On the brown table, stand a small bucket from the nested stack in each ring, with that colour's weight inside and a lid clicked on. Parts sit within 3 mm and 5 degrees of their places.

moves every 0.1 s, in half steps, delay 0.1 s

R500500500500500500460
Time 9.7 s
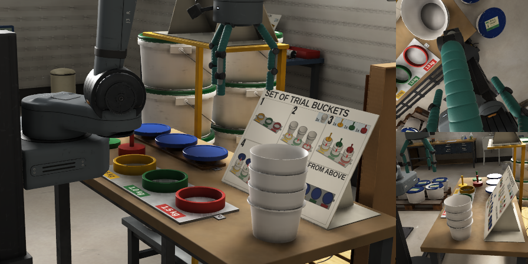C514 R522563587500600500555500417128e466490568

R509510508500500500460
R524528519500500500460
R541546532500500500460
R554560541500500500464
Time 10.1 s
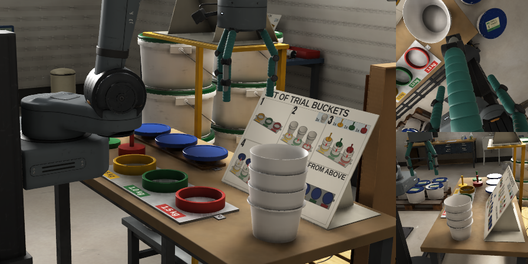C514 R525567590500600500555500417110e468490569

R559566545
R562568548
R562568548
R562566548
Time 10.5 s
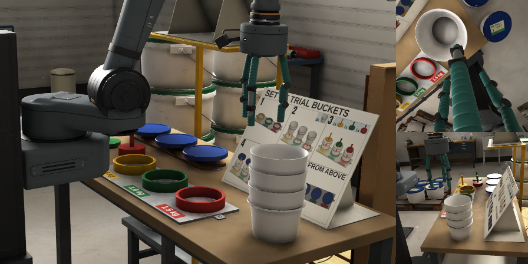C514 R538582600499600499555500417078e483493577

R553558543
R544546535
R528528520
R512512508
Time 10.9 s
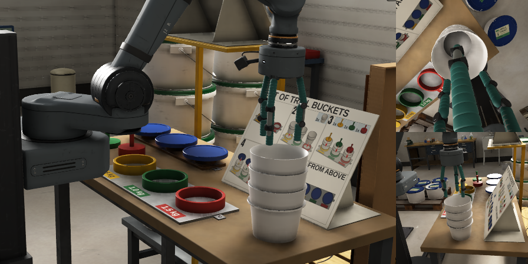C514 R548594608499600499555500417078e496499586

hold
R500498500
hold
hold
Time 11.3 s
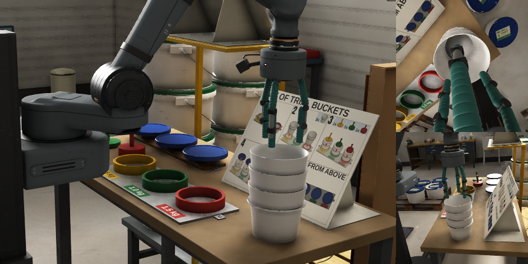C514 R549594609500600500555500416078e498499587

R503522497
R504544496
R504550498
R503542500501500499526
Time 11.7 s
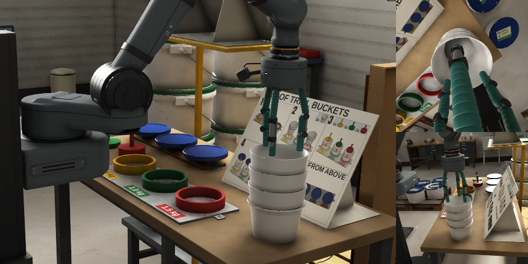C514 R549601608500600500555500416078e499501587

R500526500
hold
hold
R500500500
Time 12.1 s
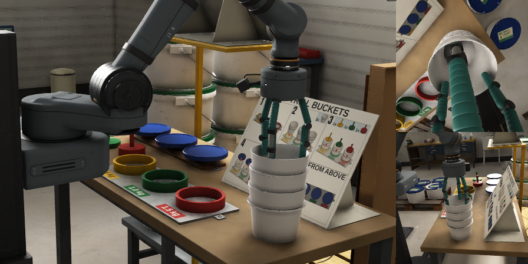C514 R550605608500600500555500417092e501502587

hold
hold
hold
R500474500
R500446500
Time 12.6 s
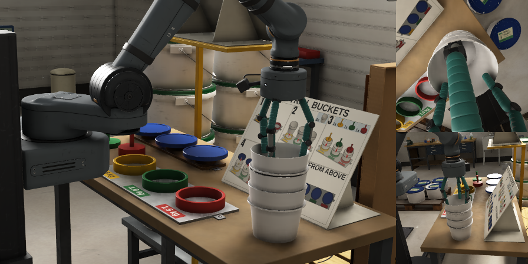C514 R549605608500600500555500417102e501502587

R499420501
R496406502
R495402506
R487412515
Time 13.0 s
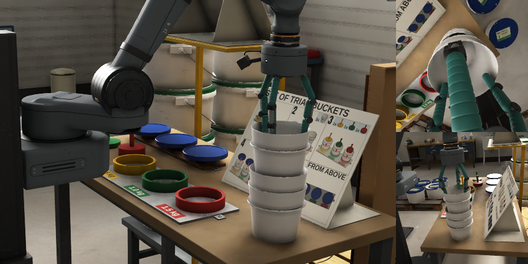C514 R549589608501600501555500417102e496498586

R470430535
R453452557
R440476575e471492525
R433494582e473494527
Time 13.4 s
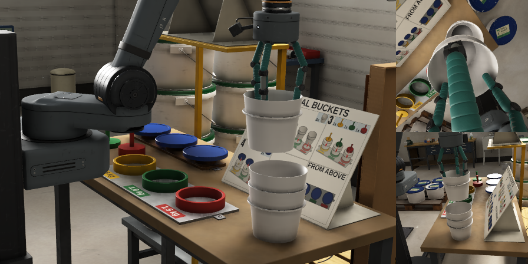C514 R543574615501600501555500417102e489495588

R433506582e476494529
R433512582
R433520582
R434524581
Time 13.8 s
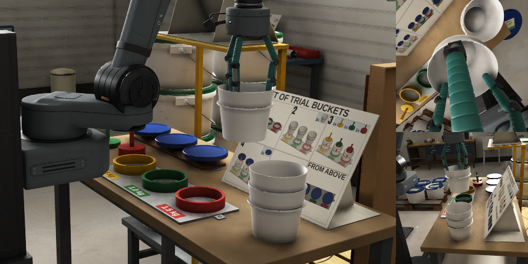C514 R529574633501600500555499416102e483493595

R436526579
R436528579
R436530579
R436532579
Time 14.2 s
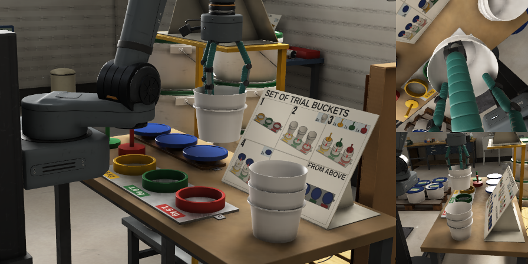C514 R515580651501600500555499416102e480493604

R436532579
R437534578
R439536579
R439536579
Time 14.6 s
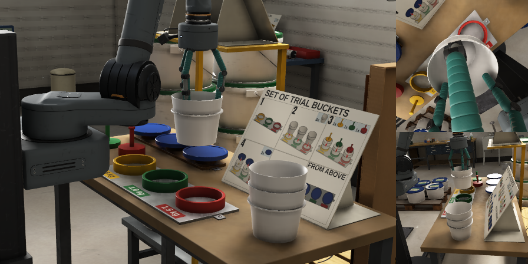C514 R501587668501600500555499416102e477495616

R437536578
R438538576
R438538576
R439540579e479538570
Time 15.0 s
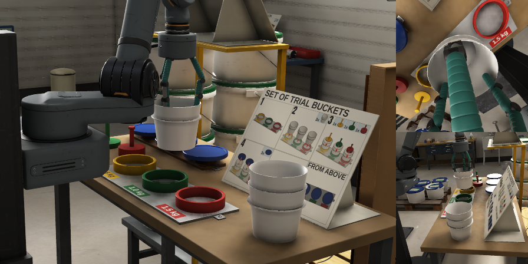C514 R487596685501600499555499416102e474499632

R439540579e476540570
R438542576
R440540578
R444540573
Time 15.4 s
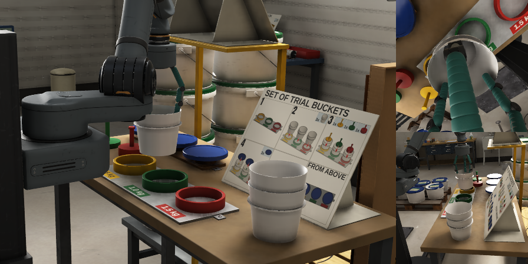C514 R473605702500600499555499416102e468508648

R455534559
R468524541
R484510523
R496502507
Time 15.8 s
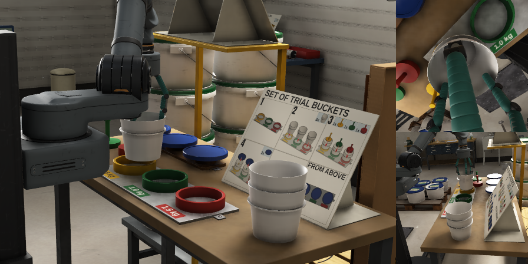C514 R463612715501600499555499417102e462515660

hold
hold
hold
hold
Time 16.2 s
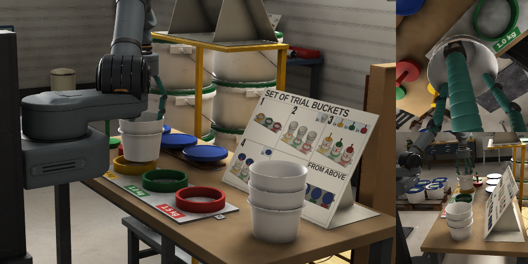C514 R462613716500600500555500416102e461515661

R491500513
R480504525
R475518531
R476530529
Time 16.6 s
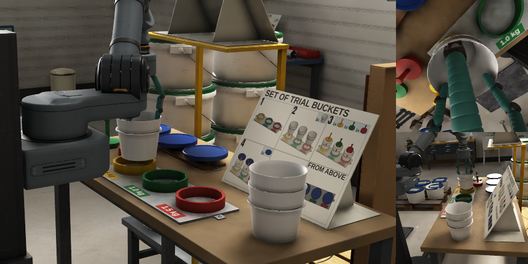C514 R459614719500600500555500417102e460516663

R485538519
R495542506
R500534500
R501522499
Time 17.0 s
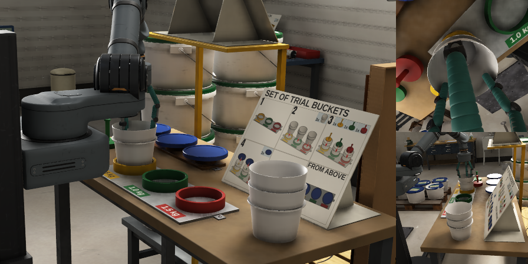C514 R457622723501600500555500416102e458522669

R500510500
hold
hold
R500498500500500500490
R500500500500500500490
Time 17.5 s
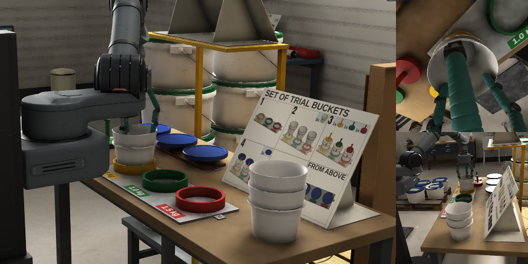C514 R457624723500600500555500417102e458523669

R500500500500500500490
R500500500499500501479
hold
hold
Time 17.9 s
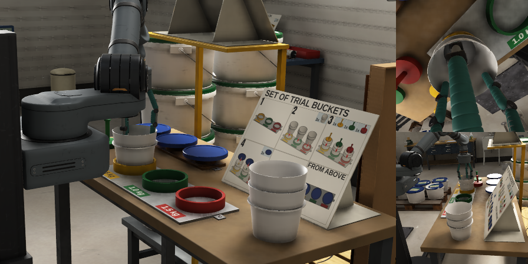C514 R457624723500600500555500417093e458523669

hold
hold
hold
hold
R501474499
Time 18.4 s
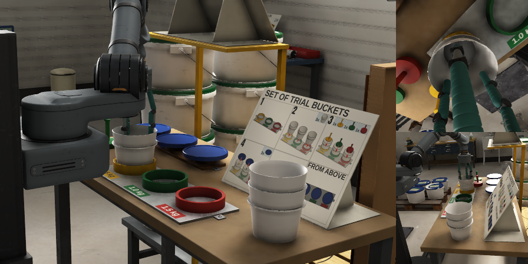C514 R457624723500600500555500417079e458523669

R503446497
R508430488
R519430474
R539442451
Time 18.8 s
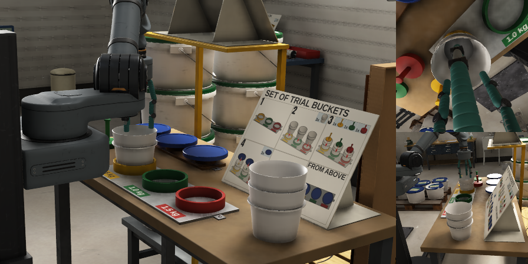C514 R458614722500600500555500417079e458518666

R555456431
R563470422
R566480419
R564486418
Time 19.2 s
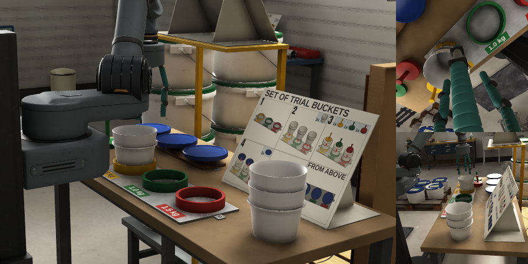C514 R468604709500600501555501417079e465508653

R565490416
R568494416
R568496416
R565498416
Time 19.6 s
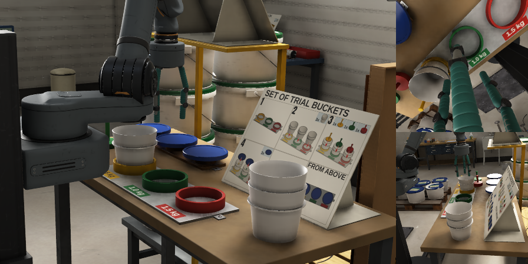C514 R483602691500600501555501417079e472502637

R566498419
R566500419e528494436
R567502418
R565502416
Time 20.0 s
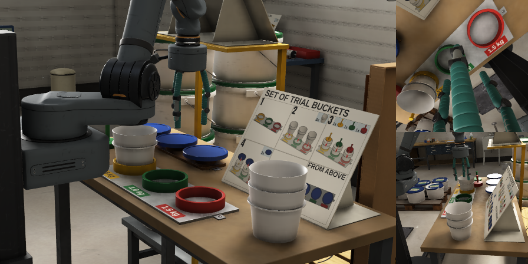C514 R497601673500600501555501417079e479499623

R567502418
R566504419
R567504418
R567506418
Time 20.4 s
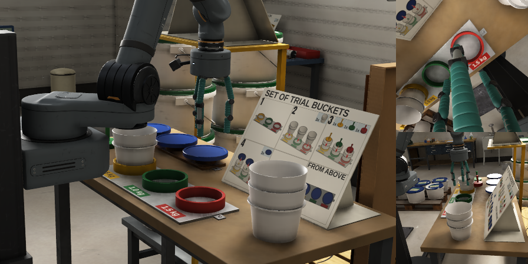C514 R512602655500600500555501417079e484498611

R566506419
R566508419
R567508418
R567508418
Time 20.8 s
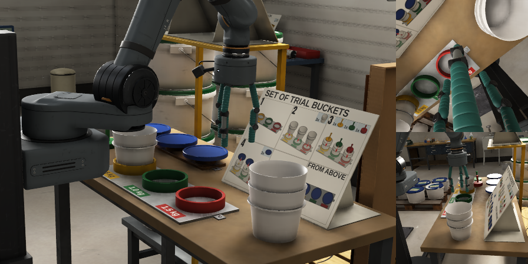C514 R526603637499600500555501417079e490498601

R567508418
R566508419
R564508423
R554508435
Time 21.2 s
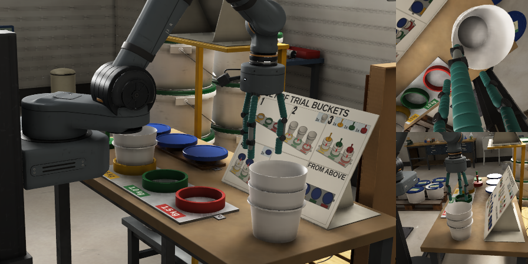C514 R541605619499600500555501417079e497500593

R540506450
R521502474
hold
hold
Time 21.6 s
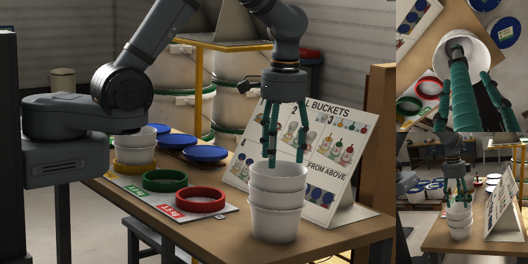C514 R549606608499600500555501417079e502503588

hold
hold
R500520500
R500538500
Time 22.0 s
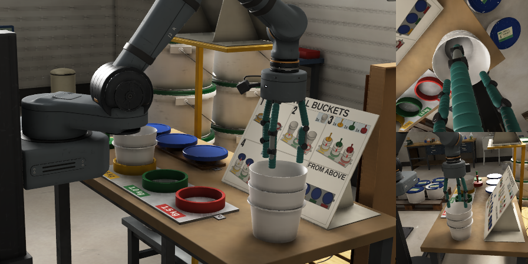C514 R549606608500600500555500417079e502502588

R501544501
R500536500501500499526
R500520500
R500506500
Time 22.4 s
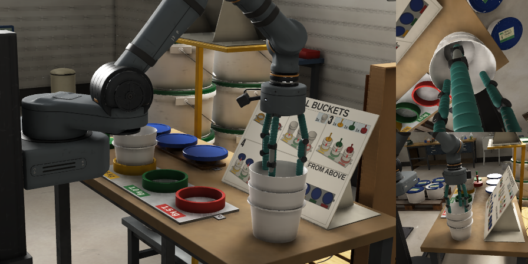C514 R549615608500600500555500417081e505505589

hold
R500500500
hold
hold
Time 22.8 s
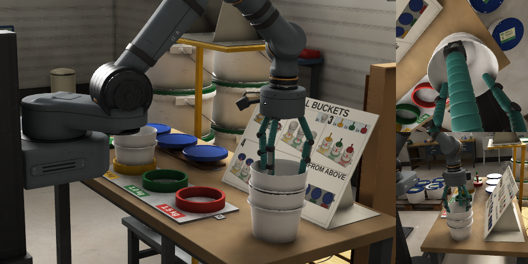C514 R549615608500600500555500417102e505506589

hold
R500474500
R500446500
R497420500
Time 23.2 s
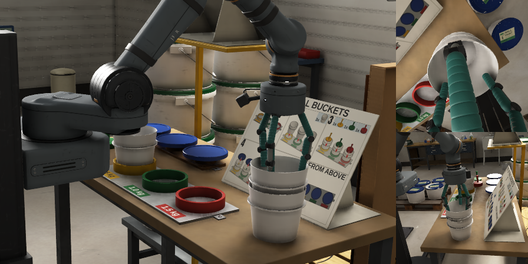C514 R550612608500600500555500417102e504505589

R497406503
R495408506
R485420516e473486497
R466444537
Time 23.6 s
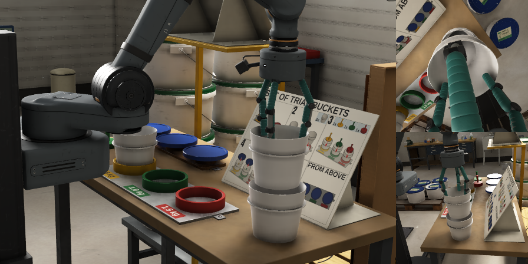C514 R548593609501600501555500417102e497499587

R447470558
R434494575
R432508581
R432516581
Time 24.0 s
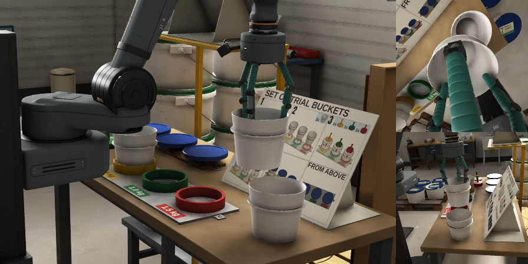C514 R537587622501600500555500416102e489496590

R431522578
R430526577
R431530578
R433532577
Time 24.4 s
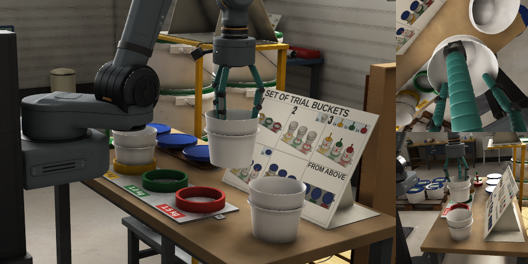C514 R522592640501600500555499416102e484495598

R434534575
R434534575
R434534575
R434536575
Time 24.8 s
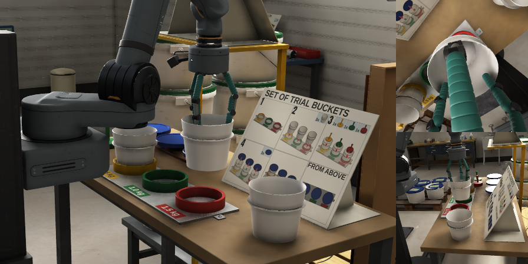C514 R507600656501600500555499416102e482496610

R436538577
R437540575e486526563
R440538569
R449530556
